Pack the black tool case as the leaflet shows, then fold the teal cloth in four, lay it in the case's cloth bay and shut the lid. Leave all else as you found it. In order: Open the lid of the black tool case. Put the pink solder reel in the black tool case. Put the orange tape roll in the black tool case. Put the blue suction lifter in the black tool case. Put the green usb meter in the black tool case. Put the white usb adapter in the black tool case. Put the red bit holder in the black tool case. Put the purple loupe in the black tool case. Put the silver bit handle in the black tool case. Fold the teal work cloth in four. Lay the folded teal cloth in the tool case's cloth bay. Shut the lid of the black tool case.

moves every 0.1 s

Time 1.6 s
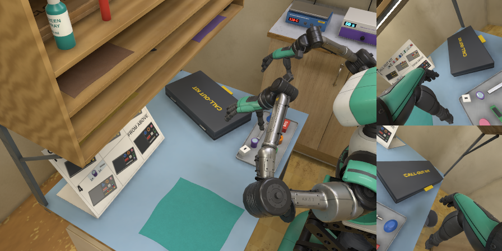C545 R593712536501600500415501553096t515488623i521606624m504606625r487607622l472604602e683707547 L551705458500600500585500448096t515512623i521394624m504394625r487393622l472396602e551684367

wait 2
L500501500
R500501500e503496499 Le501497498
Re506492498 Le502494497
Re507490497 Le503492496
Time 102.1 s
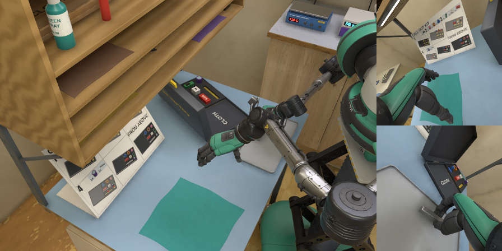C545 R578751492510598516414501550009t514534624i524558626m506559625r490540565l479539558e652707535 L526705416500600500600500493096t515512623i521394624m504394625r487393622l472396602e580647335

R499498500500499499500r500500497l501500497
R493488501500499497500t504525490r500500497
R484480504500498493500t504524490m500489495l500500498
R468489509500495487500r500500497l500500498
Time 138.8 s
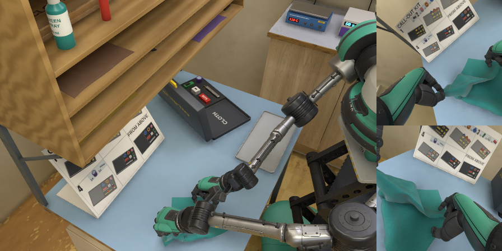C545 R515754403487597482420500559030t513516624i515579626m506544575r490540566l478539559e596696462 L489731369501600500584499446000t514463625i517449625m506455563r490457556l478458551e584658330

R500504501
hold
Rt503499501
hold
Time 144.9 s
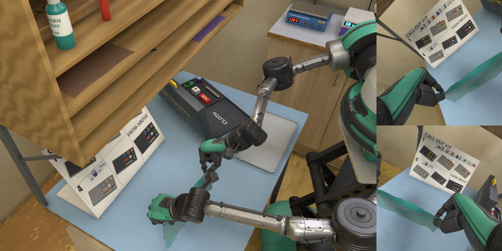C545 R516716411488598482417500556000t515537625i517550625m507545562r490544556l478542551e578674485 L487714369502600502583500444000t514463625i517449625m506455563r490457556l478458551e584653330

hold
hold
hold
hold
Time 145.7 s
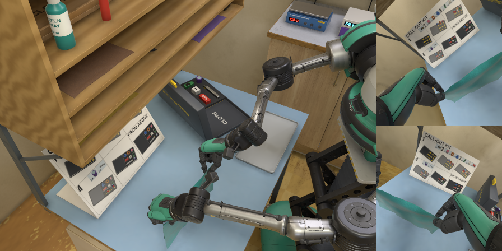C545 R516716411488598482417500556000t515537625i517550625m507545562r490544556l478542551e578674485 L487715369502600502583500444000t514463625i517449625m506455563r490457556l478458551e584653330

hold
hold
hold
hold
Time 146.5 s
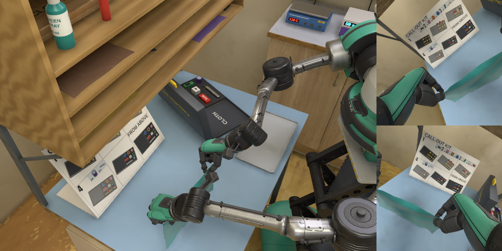C545 R516716411488598482417500556000t515537625i517550625m507545562r490544556l478542551e578674485 L487715369502600502583500444000t514463625i517449625m506455563r490457556l478458551e584653330

hold
hold
hold
hold
hold
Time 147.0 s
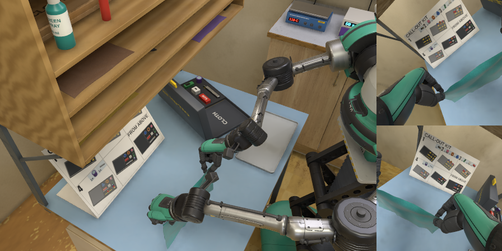C545 R516716411488598482417500556000t515537625i517550625m507545562r490544556l478542551e578674485 L487715369502600502583500444000t514463625i517449625m506455563r490457556l478458551e584653330

R515500500498499502500 L513500502500499500500
R531500500496498503500 L526500503500498500500
R543501501494497504500 L536499504499497500500t502485495
R549501501493496504500e508514525 L541499506499497500500t502483495i503515494e526491477
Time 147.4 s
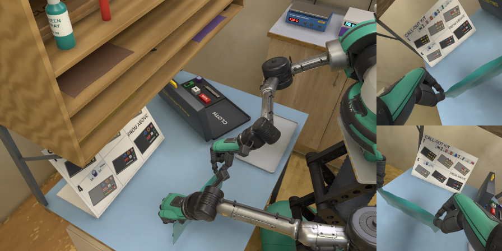C545 R527716411484596476416500554000t515537625i517550625m507545562r490544556l478542551e580679492 L496715370502600501584499446000t514463625i517449625m506455563r490457556l478458551e591651323

R551502501493496504500e508512523 L543500507499497501500t502481494i503517493e528492478
R549503501493496504500e509513520 L542501507499496500500t502479492i502520491
R544510503493496503500e511515520 L537508509499496499500t501477491i500522490
R534517507493497501500 L528516512499497499500t503476491i503524489
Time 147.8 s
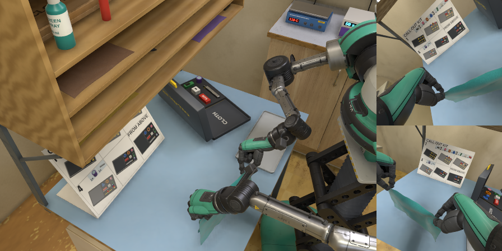C545 R548717412480591464413500549000t515537625i517550625m507545562r490544556l478542551e584685501 L514716374501600500587499451000t514462625i518449626m506455563r490457556l478458551e602649315

R512527513495498499500 L509527516498499498500
R491535517497499498500 L490535518497500497500t503478492i503521491
R480536520497500496500e512505522 L480536520497500496500t503476491i504522490
R477533521496500495500e511502522 L478533521496500496500t503475490i504523489
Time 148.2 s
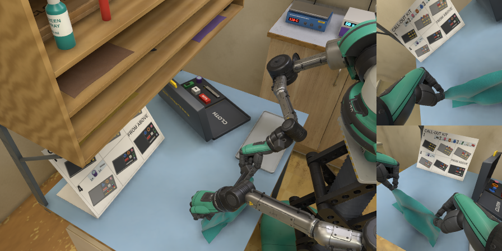C545 R547731418483589459412505547000t515537625i517550625m507545562r490544556l478542551e590689511 L513730381505600496588494452000t514463625i517449625m506455563r490457556l478458551e593652321

R478528521495500495500e511501521 L478529521495500496500
R479526521494500495500e510501519 L478526521494500495500
R479523521493500494500 L478523521494500495500i504524489
R478521522493500493500 L477522522493500494500
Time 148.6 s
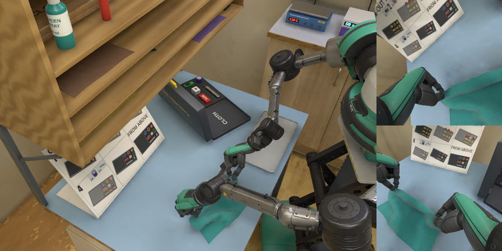C545 R538743427491587451413516546000t515537625i517550625m507545562r490544556l478542551e594690519 L504742390513598488587483453000t514462625i517448626m506455563r490457556l478458551e579657336

R476518522493500493500 L476518522492500493500
R477516522492500492500 L476515522492500493500
R479512520492500492500 L479513520492500493500
R483510517494500493500 L483509518493500494500
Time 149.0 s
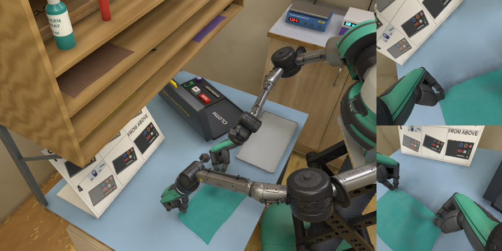C545 R528750436501581442416532543000t515537624i517550625m507545562r490544556l478542551e596689524 L494749398525594478584467456000t514462625i517449626m506455563r490457556l478458551e569664359

R490505510496500496500 L490504511
L497501503498500500500
L500500499t503479492i504521491
R501499499 Lt503485495i503515494
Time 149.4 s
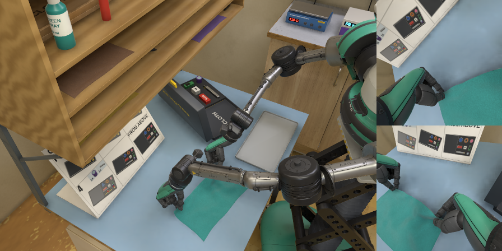C545 R526752438504579439417537542000t515537624i517550625m507545562r490544556l478542551e597689524 L492751401528592474582463457000t514462625i517449626m506455563r490457556l478458551e568667368

Lt502487496i502513495
hold
hold
hold
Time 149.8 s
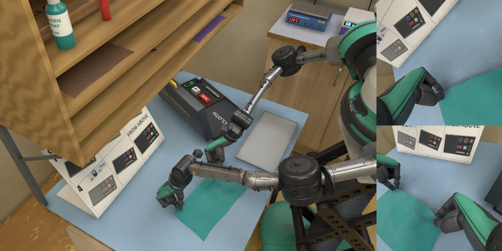C545 R526752438504579439417537542000t515537624i517550625m507545562r490544556l478542551e597689524 L492751401528592474583463457000t514462625i516448626m506455563r490457556l478458551e568667368

Rt502519492i504482492r499500500 L500499499t502488497i502512496
R500499500t501507497i501496498m500499504r499499502l501499502 L500498500t502499499i501500500m500501503r500501502l500501501
R500498500t500487500i499518501m500499508r500499505l501498505 L500498500t501516500i499482501m500501506r500501504l501502505
Rt499477500i498530500m500501508r500498509l501497506 Lt501525499i498472500m500502508r500502509
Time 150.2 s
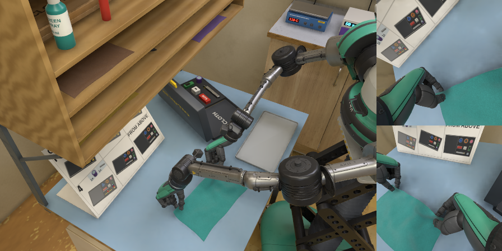C545 R526751438504579439417536542005t515531624i516559626m507544568r490542559l479540554e597689524 L492750401528592474583463458007t515470625i516439627m506456567r490458559l479460554e568667368

R500498500t499475501i498530500m500498505r500498507l500499506 L500498500i498474499m500501508l501501506
R500498500t500486500i499516499m500499504 Li499482498m500501504
R500498500i500504500m500499503r500500502l500500502 L501500500i499487499m500500502r500500502l500501502
Rr500500501 L500500500i500489499m500499501l500500502
